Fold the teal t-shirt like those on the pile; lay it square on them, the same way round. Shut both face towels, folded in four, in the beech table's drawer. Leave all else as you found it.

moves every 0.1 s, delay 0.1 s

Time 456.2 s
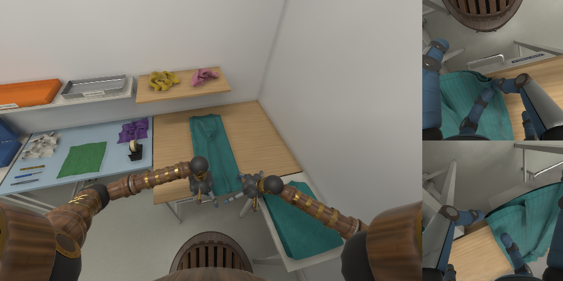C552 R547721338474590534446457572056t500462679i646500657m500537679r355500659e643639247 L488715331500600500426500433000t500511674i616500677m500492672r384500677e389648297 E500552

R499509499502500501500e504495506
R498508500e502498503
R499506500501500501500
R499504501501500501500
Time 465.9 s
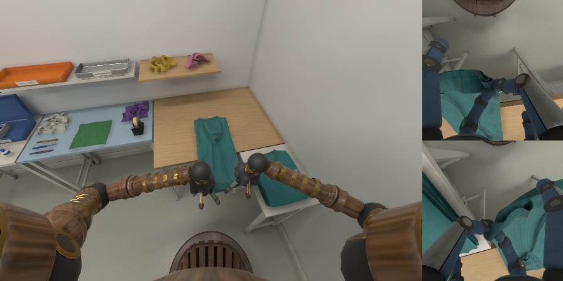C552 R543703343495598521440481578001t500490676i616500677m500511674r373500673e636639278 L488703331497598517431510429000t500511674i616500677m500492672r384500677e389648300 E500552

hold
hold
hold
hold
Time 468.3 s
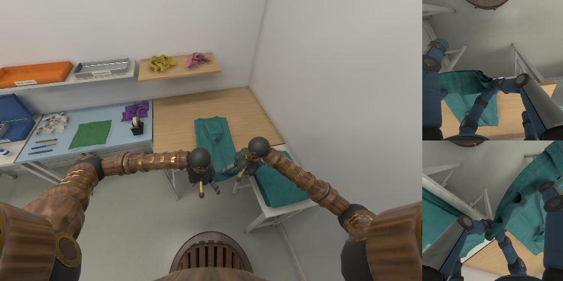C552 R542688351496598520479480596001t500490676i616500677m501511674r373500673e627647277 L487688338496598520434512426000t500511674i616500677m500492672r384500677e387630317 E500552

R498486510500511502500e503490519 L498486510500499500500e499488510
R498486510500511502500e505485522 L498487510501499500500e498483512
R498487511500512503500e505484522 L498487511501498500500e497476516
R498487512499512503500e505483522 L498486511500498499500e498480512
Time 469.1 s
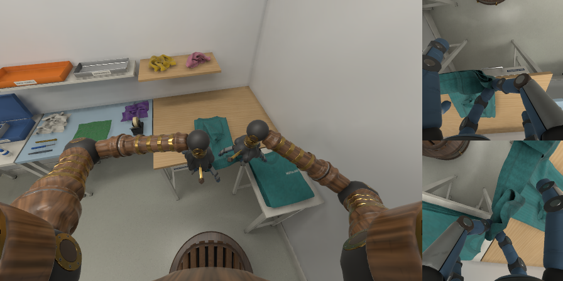C552 R541677362496598519515482597001t500490676i616500677m501511674r373500673e628637294 L486676348496598519437512423000t500511674i616500677m500492672r384500677e386616327 E500552

R498489513500510502500e502480521 L497488514
R498489513500510502500e498488516 L498489514500499500500
R498489513499510502500e494495513 L498489514500498499500
R497489513499510502500e496490515 L498490514500498499500
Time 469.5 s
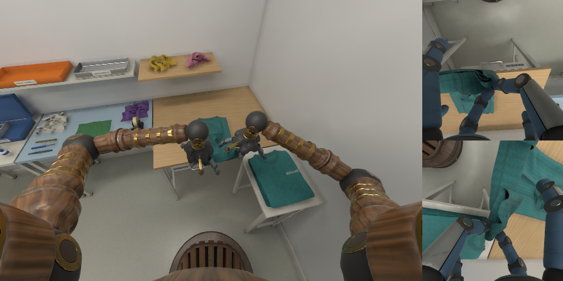C552 R540672368497598518531484594001t500490676i616500677m502510674r373500673e629629302 L485671355496598518439512421000t500511674i616500677m500492672r384500677e386613328 E500552

R497490513500509502500e500483517 L497491514
R498491513500508502500e499486514 L497491513500499500500
R499492512499508502500e495494511 L498491513
R498492511499508501500 L498492512500499500500
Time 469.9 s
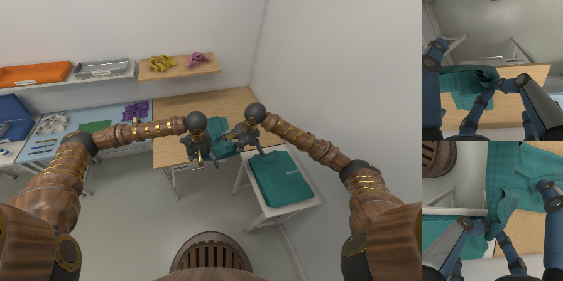C552 R539669374496598517544486589001t500490676i616500677m502510674r373500673e629624308 L484667361496598518441512420000t500511674i616500677m500492672r384500677e386610329 E500552

R498493510500507501500 L498493512500498499500
R498493509500507501500 L498493510
R498496504500504501500 L498496505
L499498501500500500500
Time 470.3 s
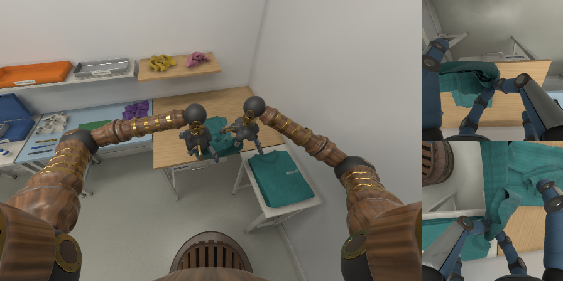C552 R539666379496599517553488584001t500490676i616500677m502510674r373500673e626623312 L484665367496598517442512419000t500511674i616500677m500492672r384500677e386608330 E500552

R500499499
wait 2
R500499499
R501499499
hold
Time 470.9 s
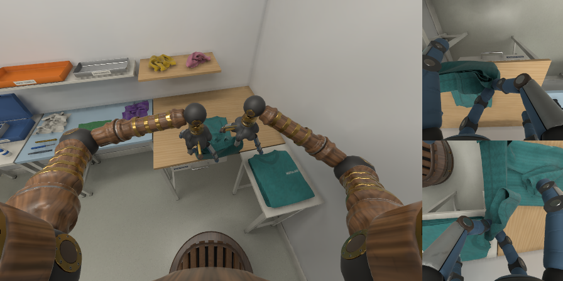C552 R539666379496598517553488584001t500490676i616500677m502510674r373500673e625624312 L484664367496598517442512419000t500511674i616500677m500492672r384500677e386608331 E500552

hold
hold
B501500500
B506501500
B513503499
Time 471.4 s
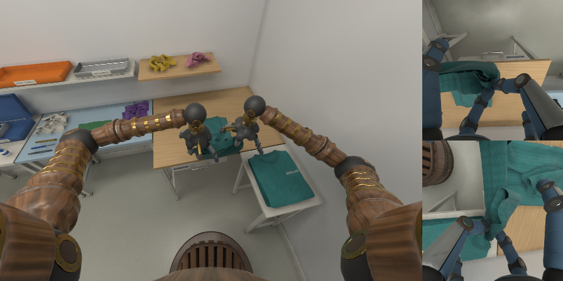C552 R539666379496598517553488584001t500490676i616500677m502510674r373500673e626624312 L484664367496598517442512419000t500511674i616500677m500492672r384500677e386608331 E500552

B520504499
B526505499
B532506499
B537507498
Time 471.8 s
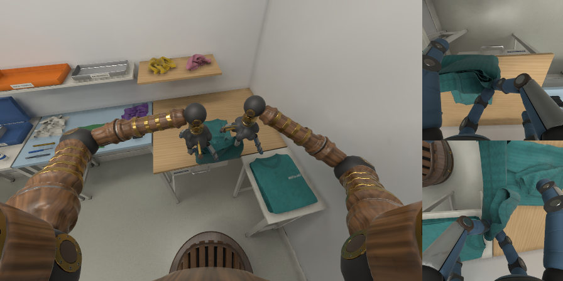C552 R539666380496598517553488584001t500490676i616500677m502510674r373500673e626624311 L484665368496598517442512419000t500511674i616500677m500492672r384500677e386608330 E500552

B540508498
B542508498
B543508499
B544508499
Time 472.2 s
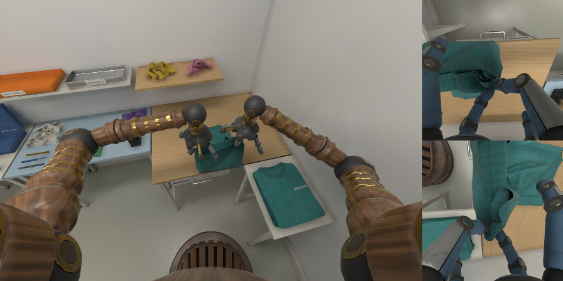C552 R539666379496598517553488584001t500490676i616500677m502510674r373500673e626624310 L484665367496598517442512419000t500511674i616500677m500492672r384500677e386608328 E500552

B543509498
B540508498
B537507499
B532506499
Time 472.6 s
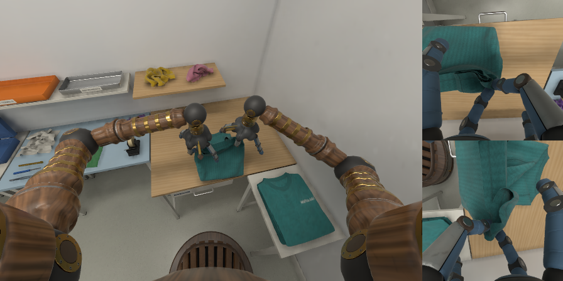C552 R539666379496599517553488584001t500490676i616500677m502510674r373500673e626623309 L484665366496598517442512419000t500511674i616500677m500492672r384500677e386608328 E500552

B527505499
B521504499
B514503499
B507502499
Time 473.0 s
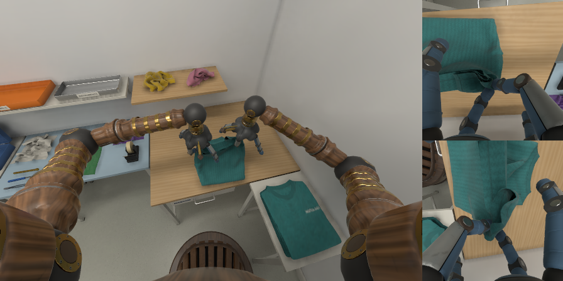C552 R539666378496599517553488584001t500490676i616500677m502510674r373500673e626623310 L484664366496598517442512419000t500511674i616500677m500492672r384500677e386608329 E500552

hold
hold
hold
hold
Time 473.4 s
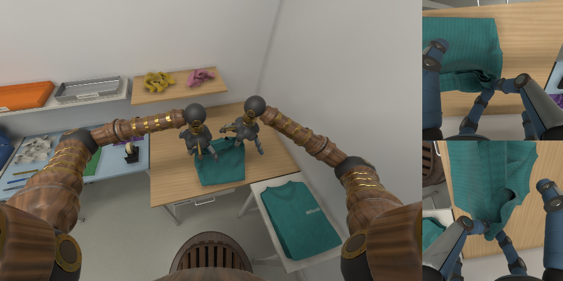C552 R539665379496598517553488584001t500490676i616500677m502510674r373500673e626624312 L484664367496598517442512419000t500511674i616500677m500492672r384500677e386608331 E500552

hold
hold
hold
hold
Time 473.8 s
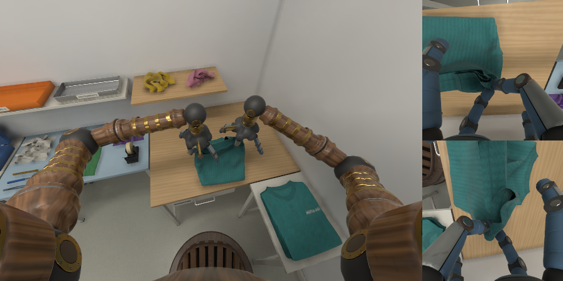C552 R539666379496599517553488584001t500490676i616500677m502510674r373500673e626623312 L484665367496598517442512419000t500511674i616500677m500492672r384500677e386608330 E500552

hold
hold
hold
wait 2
R500501501499500500500 L500501502499497499500
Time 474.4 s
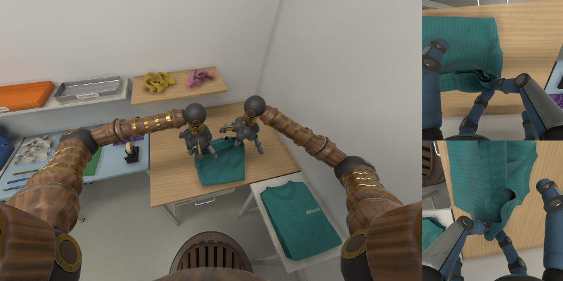C552 R539666379496599517553488584001t500490676i616500677m502510674r373500673e626623312 L484664367496598517442512419000t500511674i616500677m500492672r384500677e386608331 E500552

R500503503499500501500 L499503505499494498500
R500504505498500501500 L499505507499493498500
R500505505498501501500 L499505508499493498500
R500505505498501501500 L499505508498492497500
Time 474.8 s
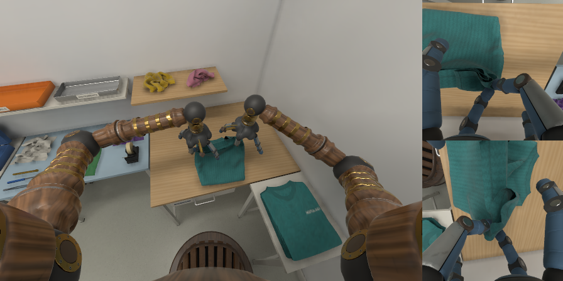C552 R539667381495599514553491584001t500490676i616500677m502510674r373500673e625624312 L484666370497599515450512414000t500511674i616500677m500492672r384500677e386610330 E500552

R500505504498500501500 L499505507498492497500
R500505505498500501500 L500505507499492497500
R500505505498500501500 L500505508499491497500
R500506506498501501500 L499506509498491497500
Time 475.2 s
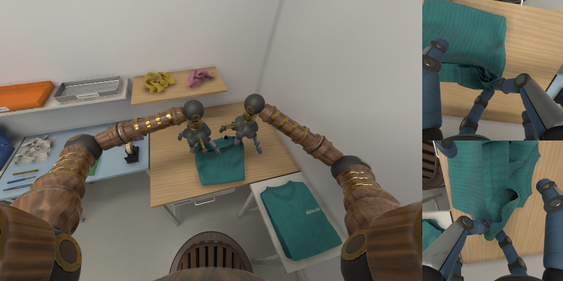C552 R539670383493599511554495584001t500490676i616500677m502510674r373500673e624624313 L484669373500599512462511408000t500511674i616500677m500492672r384500677e387613328 E500552

R500506506498501501500 L499507509498491497500
R500507506498500502500 L499507509499490497500
R500507506498500502500 L499507509499490497500e503505498
R500507507498501501500 L499507509498490497500e503506498
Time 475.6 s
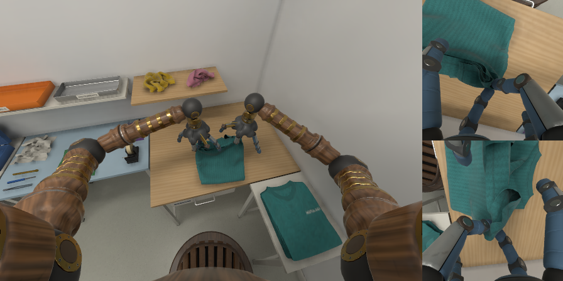C552 R539674386491599507555499584001t500490676i616500677m502510674r373500673e622625314 L483672378503600509476510403000t500511674i616500677m501492672r384500677e388617327 E500552

R500507507498501501500 L499508509498490496500e504507498
R499508507497500501500 L499508509498489496500
R500508507497500502500 L498508509498489496500
R500509507498501502500 L498509509498489497500
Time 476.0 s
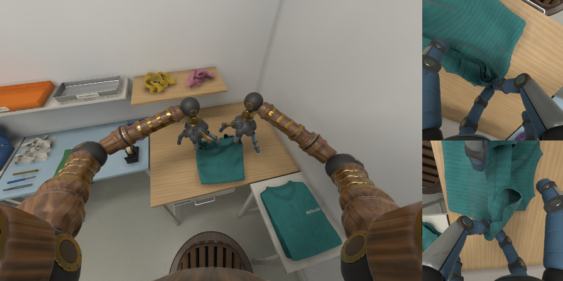C552 R539677390490599502555504583001t500490676i616500677m502510674r373500673e620625315 L483676382507600506493507400000t500511674i616500677m501492672r384500677e389620325 E500552

R499509507498501501500 L499509509498489497500
R499509507497500501500e493496509 L499509509498489496500
R499509508497500502500 L498510509498489496500
R499509508498501502500 L497509509498488497500
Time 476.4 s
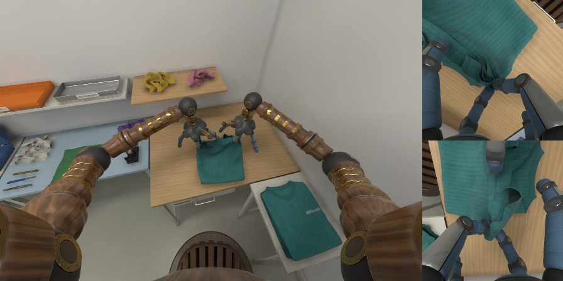C552 R539682393487599498555509583001t500490676i616500677m502510674r373500673e617625317 L483680387512599504510502401000t500511674i616500677m501492672r384500677e391624323 E500552

R499509508498501501500 L498509509498488497500
R499509507499501501500 L499510509497488498500
R499509507499501501500 L498510508497488498500e507503502
R499510507499501501500 L498510508497488498500
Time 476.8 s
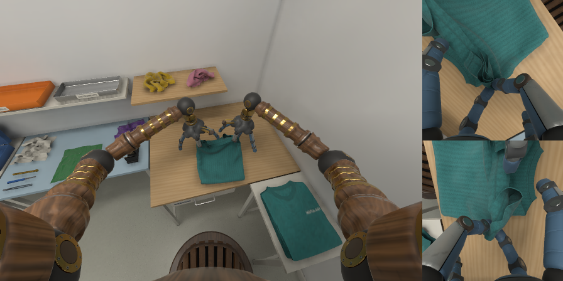C552 R538686397485599495556512582001t500490676i616500677m502510674r373500673e615625319 L482685391515599501528497404000t500511674i616500677m501492672r384500677e393628322 E500552

R498510508499501502500 L498511508497488498500
R498510508499501502500 L499511507497488498500
R499510508499501501500 L498510507498488498500
R499510507499501501500 L498510508498489499500
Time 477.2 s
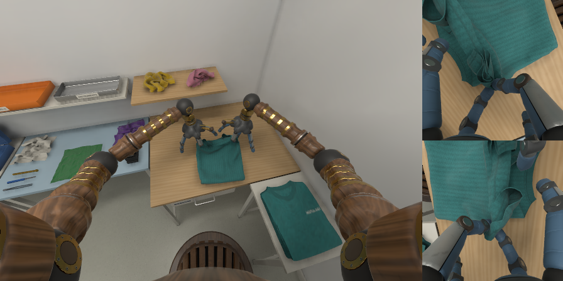C552 R538691400483598493557516581001t500490676i616500677m502510674r373500673e612626321 L482690394518598499543491410000t500511674i616500677m501492672r384500677e396630321 E500552

R499510507499501501500 L498511508497489499500
R499510508499501501500 L498511507497489498500
R498510508499501501500 L498512507498489498500
R498511507499501501500e490496508 L498512507498489498500
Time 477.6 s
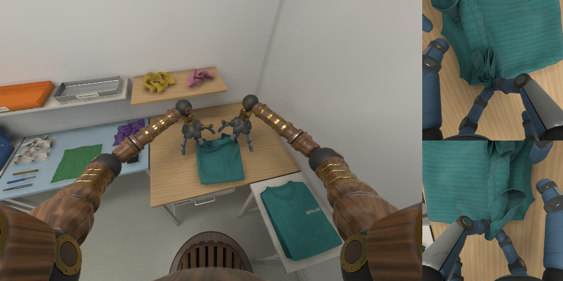C552 R537696405481598491558519579001t500490676i616500677m502510674r373500673e608626323 L481695398521598498559485421000t500511674i616500677m501492672r384500677e398633320 E500552

R498511507499501501500 L498511507498489498500
R500510507499501501500 L498511507498489499500
R499511506 L498512506497490499500e507500504
R498511507499500502500 L499512506498492498500
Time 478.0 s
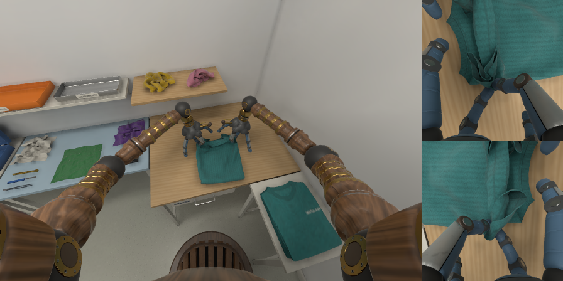C552 R537702408479597489559522578001t500490676i616500677m502510674r373500673e604626325 L481701402523597497571481433000t500511674i616500677m502492672r384500677e401635320 E500552

R499511507 L498511507498493499500
R499511506500501501500 L498512507498494499500
R499512506500501501500 L499512507498494499500
R499511506499500501500 L499512505498494499500
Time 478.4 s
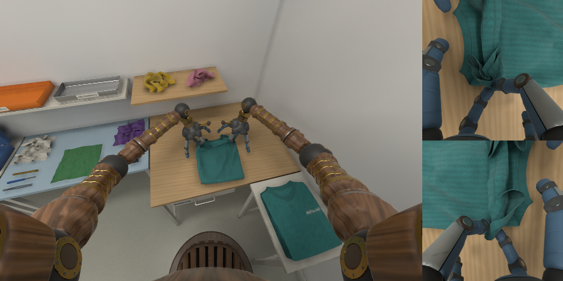C552 R536707411477597487559524577001t500490676i616500677m502510674r373500673e600626327 L480707406526597496577477441000t500511674i616500677m502492672r384500677e404636321 E500552

R499511506 L499511506498495499500
R499511506500501500500 L498511506499495499500
R498511505500501501500 L498511505499495499500
R499510505 L498511504498495499500
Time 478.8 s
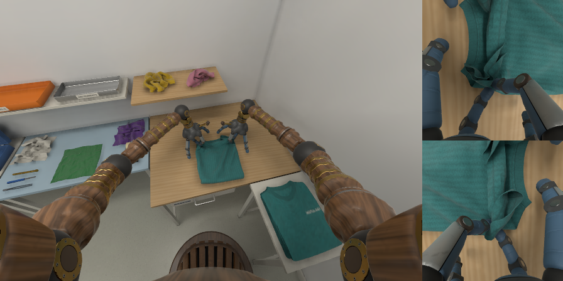C552 R536712414476596486559526577001t500490676i616500677m502510674r373500673e594626329 L480712408527596495581474448000t500511674i616500677m502492672r384500677e407636321 E500552

R499508504499500500500 L499509504499496499500
R500504502 L500505502500497500500
L500501500
R500499499501501500500 L500499499
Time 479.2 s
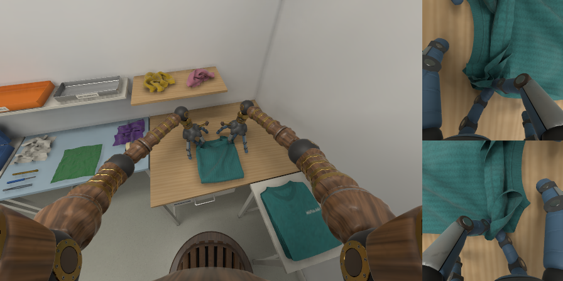C552 R535716416476596484558528576001t500490676i616500677m502510674r373500673e590625332 L479716410529596494584472453000t500511674i616500677m502492672r384500677e410637322 E500552

hold
hold
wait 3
L501499499
hold
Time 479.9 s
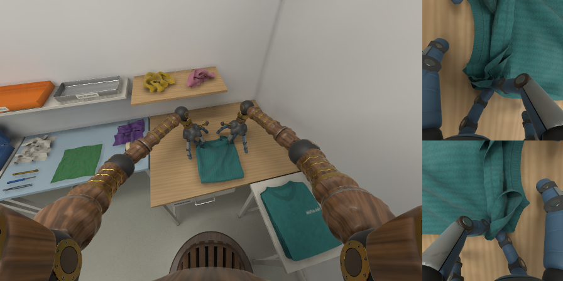C552 R535716416475596485559527576001t500490676i616500677m502510674r373500673e590625331 L479716410528596495584472454000t500511674i616500677m502492672r384500677e410637322 E500552

hold
hold
R501499500500501500500t500518488m498477484 L498499499500499500500m498524482
R503500501500502500500t500516489m498479486r497500498 L497499499500498500500t500482488m498523482
R503500501501502500500t500510493i508500496m498486492r495500496 L496500500500497500500t500488492i508500496m498516489r492500496e499496503
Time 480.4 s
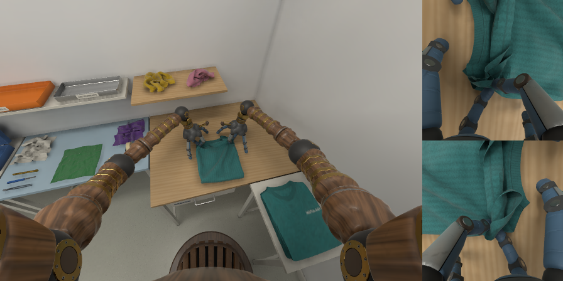C552 R535716417475596485559527576001t500490676i616500677m502510674r373500673e590625331 L479716410528596495584472454000t500511674i616500677m502492672r384500677e410637322 E500552

R502499501501503500500t500500499i520500489m497499500r490500493 L496500500501497501500t500501500i520500489m498499500r483500491
R502499501501503500500t500487502i521500488m497514505r483500487 L496499501501497501500t500515504i522500487m498482506r473500483
R502499502501503500500t500483502i516500489m497519505 L498499501501497500500t500517504i521500486m498478507
R501500502t500482501i514500489m498520504r490500492 L498500502501498500500t500516504i514500489m499479507r486500489
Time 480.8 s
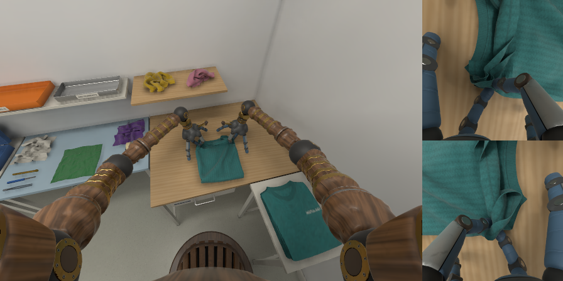C552 R537716418475596487562526574007t500486677i632500669m501512675r366500668e591626331 L478716411528596497587473458005t500515675i632500669m500490673r369500669e408636322 E500552

R499500502500501500500t500492501m500510502r495500496 L498500502501498501500t500506502i509500493m500491503r493500494
R499499503501501500500t500499500m500502500r496500496 L499500503t500501500
R499499504501501499500 L499500503t500498500m500501500
R499500504501501499500t500502500 L499499503501499500500
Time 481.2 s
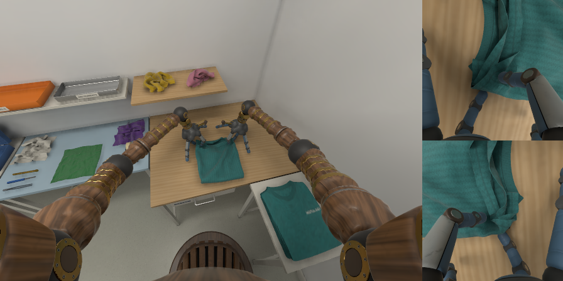C552 R537717420475596488564526572040t500470679i645500658m500530679r357500660e590625331 L477717413527596498588474460039t500529679i646500658m500471679r355500658e408636322 E500552

R499499504501501500500r495500496 L499499503t500499500
R499499503501501500500r497500497 L500499503501499501500
R499499504501501500500r496500496 L500499504
R499499504501501500500r499500499 L500500504501499501500
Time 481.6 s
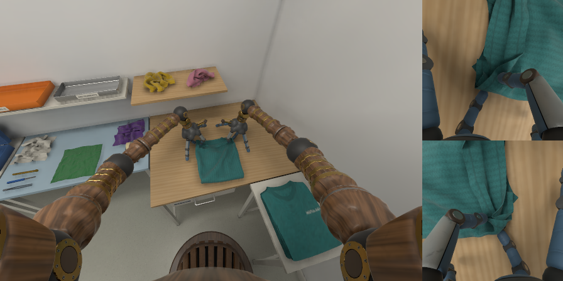C552 R536717422475596490565525572037t500472679i645500658m500528679r355500659e588624333 L477717415527596500589475461036t500528679i646500658m500472679r354500658e409636322 E500552

R499499505501501500500 L499500504
R498499504 L499499503501499500500
R498499504501501499500 L499498503
R499499504 L499499503501499501500
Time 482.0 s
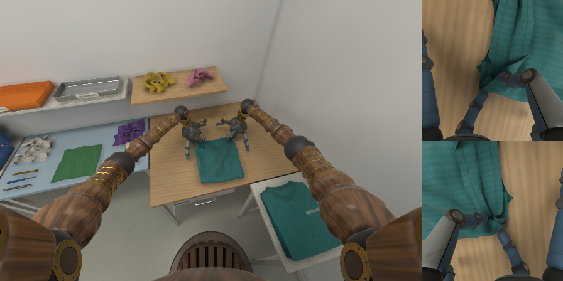C552 R536717425475596491566524571037t500472679i645500658m500528679r354500657e585623334 L476717417526597501589476462036t500528679i646500658m500472679r354500658e410635324 E500552

R500498504 L499499503
R499498503501500500500 L499499503
R499499503 L499499503501500500500
R500499503501500500500 L500499503502500500500
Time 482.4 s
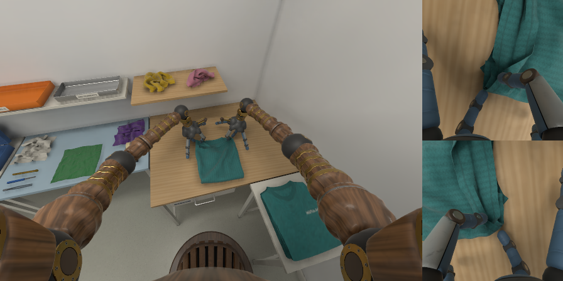C552 R535717427475597492567523571036t500472679i645500658m500528679r354500658e583622336 L476717419525597502590477463036t500528679i646500658m500472679r354500658e411634325 E500552

R499498503 L500499503
R499498503501500499500 L499498503501499501500
R499498503 L499498503
R499498502501500500500 L499499502
